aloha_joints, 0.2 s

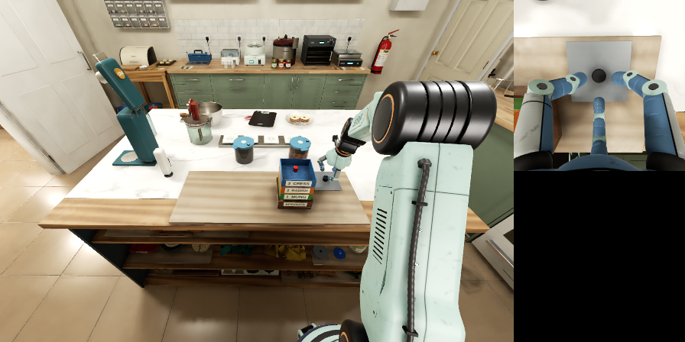R joints 37 28 94 15 36 97, 482 -342 83, 28 -11 -95, -78 -60 -16, 40, tips 0 -28 146, 24 14 147, -24 14 147. Torso joints 282. Base. Camera 49 178 629, 68 -29 -67, -39 -92 0
[0.642, 0.491, 1.640, 0.256, 0.623, 1.696, 0.28, 0.000, -0.028, 0.146, 0.024, 0.014, 0.147, -0.024, 0.014, 0.147, 0.282, 0.000, 0.000, 0.000]

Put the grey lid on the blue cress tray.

[0.636, 0.527, 1.644, 0.267, 0.582, 1.687, 0.28, 0.000, -0.028, 0.146, 0.025, 0.014, 0.147, -0.025, 0.014, 0.147, 0.282, 0.000, 0.000, 0.000]
